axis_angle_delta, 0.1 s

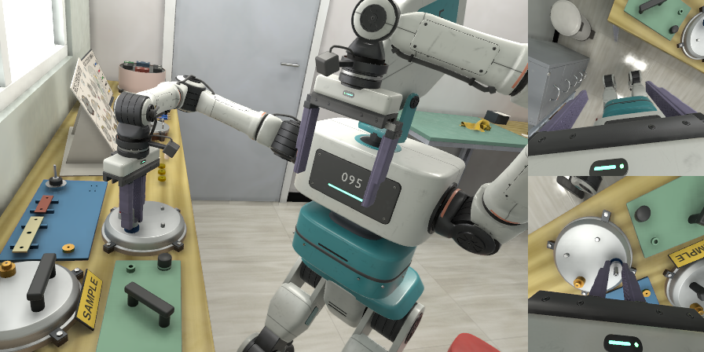R 444 -353 865, 0 0 -100, 93 38 0, 25. L 303 36 1103, 0 0 -100, 0 -100 0, 128. Base. Camera 839 305 1360, -72 -56 -42, -66 73 16

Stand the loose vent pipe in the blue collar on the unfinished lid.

right position: 0.0 0.0 -0.1; rotation: 0.00 0.00 -1.00 27.0; gripper: 2.1
left position: 0.0 0.0 0.0
base: 0.0 0.0 0.0
